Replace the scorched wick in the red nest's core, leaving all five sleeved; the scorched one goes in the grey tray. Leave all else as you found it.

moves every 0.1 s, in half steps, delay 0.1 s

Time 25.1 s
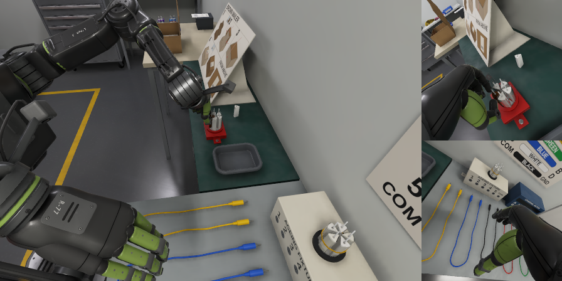C544 R470582281500600501600500491096t515488623i521606624m504606625r487607622l472604602e413561219 L501611392521598507498507400006t517469607i518438608m507457574r490460566l478461560e444545419

hold
Lt500495500i501505500
hold
Li501505500
Lt500501499i500501499
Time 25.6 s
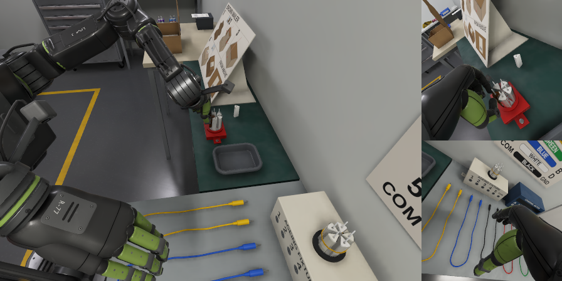C544 R470582281500600501600500491096t515488623i521606624m504606625r487607622l472604602e413561219 L501611392521598507497507400002t517466607i518441608m507457574r490460566l478461560e443544419

Li500502498m500500499r500500498l501500499
Lt500500498m500500498r500500497l501500498
Lt500499499i500502500m500500497l501500497
Li500501500r500500498
hold
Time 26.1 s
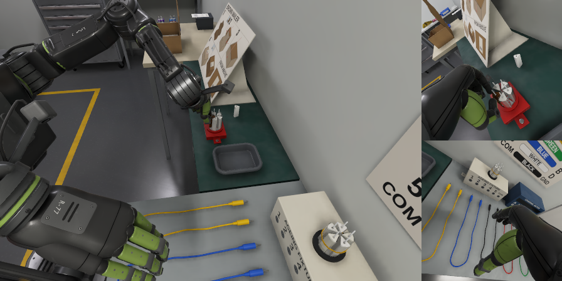C544 R470582281500600501600500491096t515488623i521606624m504606625r487607622l472604602e413561219 L501611392521598507497507400003t517467606i518442608m507457572r490460564l479461558e443544419

Li500502499m500500499
hold
L498496502
L498490502
L498484500
L498478500
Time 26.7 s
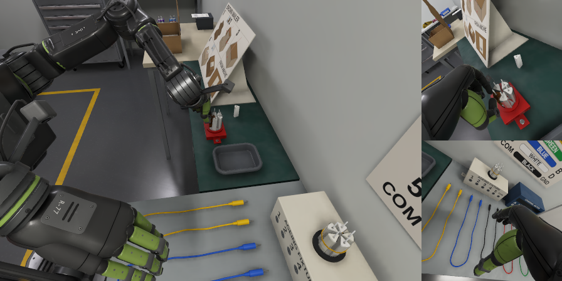C544 R470582281500600501600500491096t515488623i521606624m504606625r487607622l472604602e413561219 L501610392521598507497508400002t517467606i518442608m507457571r490460563l479461557e443544419

L498474500
L498472500
L498472500
L498470500
L498470500
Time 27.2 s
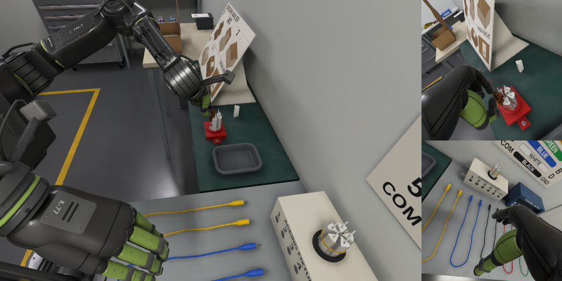C544 R470582281500600501600500491096t515488623i521606624m504606625r487607622l472604602e413561219 L501604392521598507497507400002t517467606i518442608m507457571r490460563l479461557e442542419

L498472502
L498472502e493484497
L500470500t500499500l500499499
L500470498i500501500
L499474496t500496501i500504501m500500504r500500503l500500503
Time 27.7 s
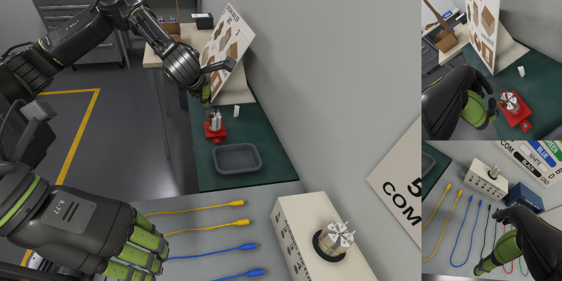C544 R470582281500600501600500491096t515488623i521606624m504606625r487607622l472604602e413561219 L501596392521598507497507400001t517466606i519444607m507457570r490460563l479461557e440538419

L499486496t500495501
Li500504500
Lt500496500
Lt500501500i500497500
Lt500508501i499490500
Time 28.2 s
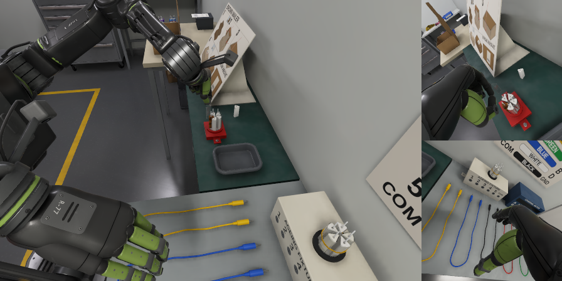C544 R470582281500600501600500491096t515488623i521606624m504606625r487607622l472604602e413561219 L501593392521598507497507400000t517461607i519448608m507457574r490460566l479461560e440537418

hold
Lt500506500
Lt500502499
hold
hold
L490496500
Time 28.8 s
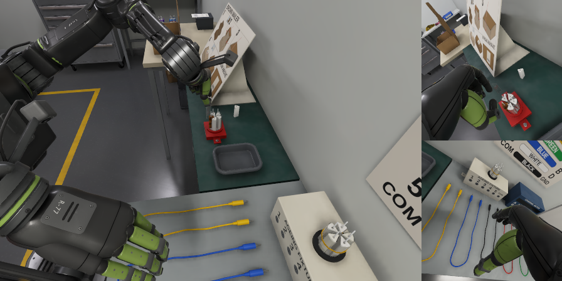C544 R470582281500600501600500491096t515488623i521606624m504606625r487607622l472604602e413561219 L501593392521598507497507400006t517468607i518438608m507457574r490460566l479461560e440537418

L479496498
L479526498500490500500
L485568499500476500500
L498582500500474500500
L511570502500480500500e524536477
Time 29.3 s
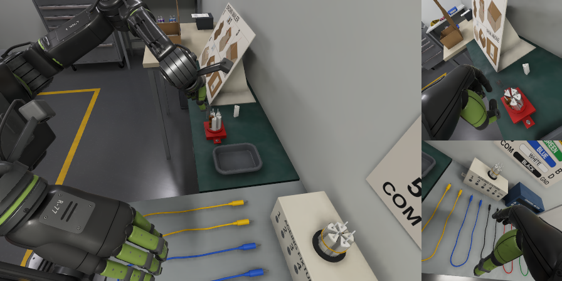C544 R469582281500600501600500491096t515488623i521606624m504606625r487607622l472604602e413561219 L497600391520598508506507400006t517469607i518438608m507457574r490460566l479461560e442540418

L513542501500488498500
L507516503
L502502502
hold
hold
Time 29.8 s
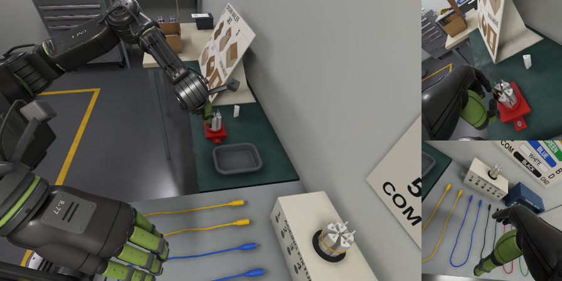C544 R470582281500600501600500491096t515488623i521606624m504606625r487607622l472604602e413561219 L500611392520597510516507402006t517469607i518438608m507457574r490460566l479461560e446546414

L492498500
L484498501
L484502512
L490508521
L497508517
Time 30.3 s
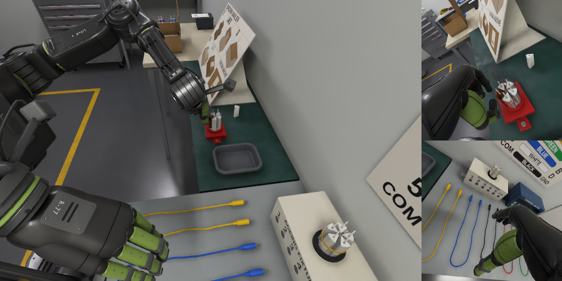C544 R470582281500600501600500491096t515488623i521606624m504606625r487607622l472604602e413561219 L498612393520597510516507402006t517469607i518438608m507457574r490460566l479461560e445545416

L504502507
L504498501
L503498497
L503498495
L501498496
